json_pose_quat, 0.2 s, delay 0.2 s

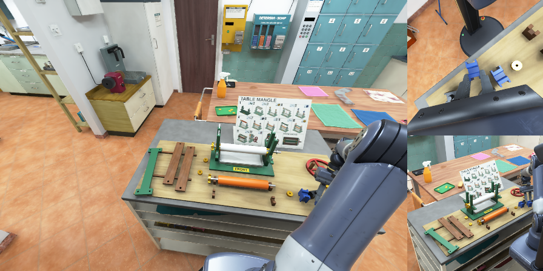R 380 -263 64, -44 17 -88, 38 93 -1, 24. Base. Camera 25 164 662, 75 10 -66, 14 -99 0
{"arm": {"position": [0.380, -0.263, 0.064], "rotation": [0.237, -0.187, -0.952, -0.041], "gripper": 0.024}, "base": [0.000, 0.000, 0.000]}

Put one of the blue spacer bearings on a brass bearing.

{"arm": {"position": [0.401, -0.244, 0.136], "rotation": [0.154, -0.438, -0.886, -0.004], "gripper": 0.014}}
